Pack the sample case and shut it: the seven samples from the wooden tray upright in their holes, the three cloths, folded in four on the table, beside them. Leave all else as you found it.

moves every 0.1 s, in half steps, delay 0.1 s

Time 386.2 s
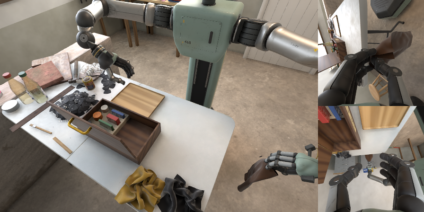C548 R456623409567567469546495589044t500469645i523530647m500530646r477530647e417577509 L603666319437564543553577463000t500508645i523503644m500492649r477502644e639583361

hold
hold
hold
L501486502
L501474504498498499500
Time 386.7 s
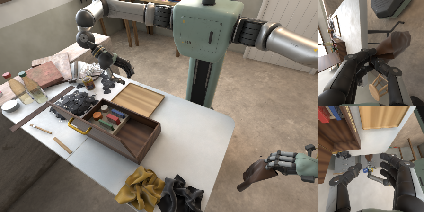C548 R456623409567567469546495589044t500469645i523530647m500530646r477530647e417577509 L603666319437564543553577463000t500508645i523503644m500492649r477502644e639583361

L498460506496498501500
L496450505496498501500
L496446507496498501500
L495448509496496501500
L493448508495496503500
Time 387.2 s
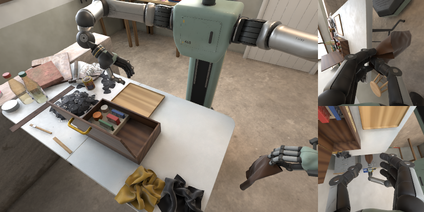C548 R456623409567567469546495589044t500469645i523530647m500530646r477530647e417577509 L603655320436566540554575462000t500508645i523503644m500492649r477502644e645577365

L493448510
L493448510496498501500
L490450512496496501500
L490450512496496501500
L490452512496498501500e525488520
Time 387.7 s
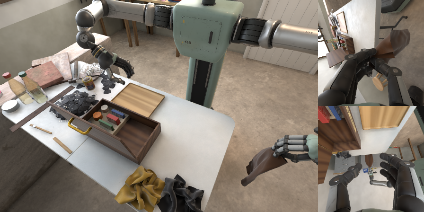C548 R456623409567567469546495589044t500469645i523530647m500530646r477530647e417577509 L600642322434567535554574461000t500508645i523503644m500492649r477502644e654573371

L490452512496498501500
L490452514498498499500
L488452513497498497500
L485450514497498495500
L484446518499498496500
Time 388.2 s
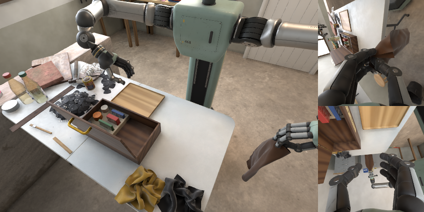C548 R456623409567567469546495589044t500469645i523530647m500530646r477530647e417577509 L597629324434568531556572459000t500508645i523503644m500492649r477502644e660571376

L482444519498500493500
L479448521498500493500
L477448520498500493500
L477454522500498494500
L474456523500498494500
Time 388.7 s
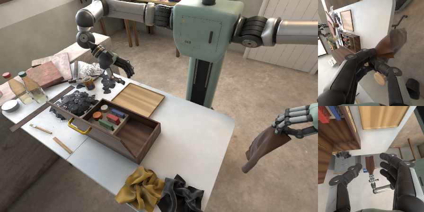C548 R456623409567567469546495589044t500469645i523530647m500530646r477530647e417577509 L592616328438573529560568459000t500508645i523503644m500492649r477502644e661564380

L474464523497500495500
L474472523498500493500
L472480525497498491500
L468484524495498488500e494484505
L465488527493500488500e491480503
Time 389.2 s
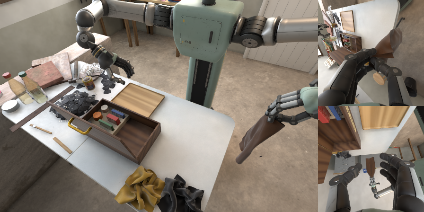C548 R456623409567567469546495589044t500469645i523530647m500530646r477530647e417577509 L585607334443578527566563458000t500508645i523503644m500492650r477502644e661561381

L462490530492500485500
L459490531492500485500
L457492531492500485500
L455494532492500485500
L455494532494500486500
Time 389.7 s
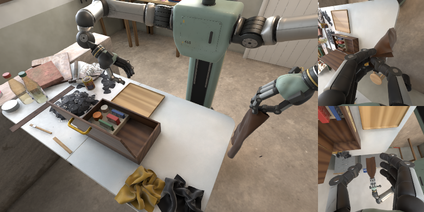C548 R456623409567567469546495589044t500469645i523530647m500530646r477530647e417577509 L574605341454586521574550454000t500508645i523503644m500492650r477502644e657555381

L457494533494500486500
L457496531493500483500e460460494
L457498531493500483500e455458497
L459498531493500483500
L459500531492500485500
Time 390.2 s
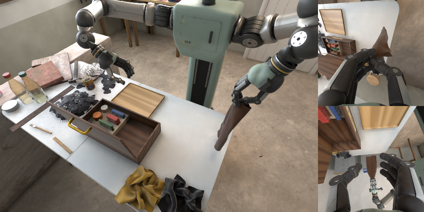C548 R456623409567567469546495589044t500469645i523530647m500530646r477530647e417577509 L562604349468594515580535452000t500508645i523503644m500492650r477502644e648546380

L460500530490500484500
L460504530491500483500
L459504531493500483500e431452506
L459504531493500483500e431448515
L462504530493500483500e429456514
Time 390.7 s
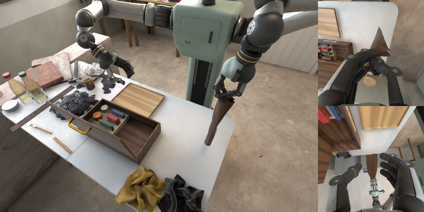C548 R456623409567567469546495589044t500469645i523530647m500530646r477530647e417577509 L551605356484598507585517449000t500508645i523503644m500492650r477502644e633536380

L470506524493500488500
L478504516494500492500
L491502510
hold
hold
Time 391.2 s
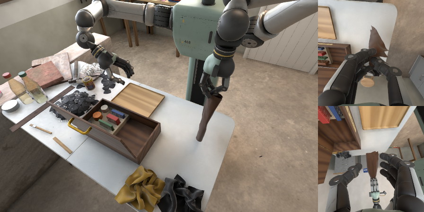C548 R455623409568567469546495589044t500469645i523530647m500530646r477530647e417577509 L543607361495600502586505449000t500508645i523503644m500492650r477502644e620528382

hold
hold
hold
L502498499501500498500
hold
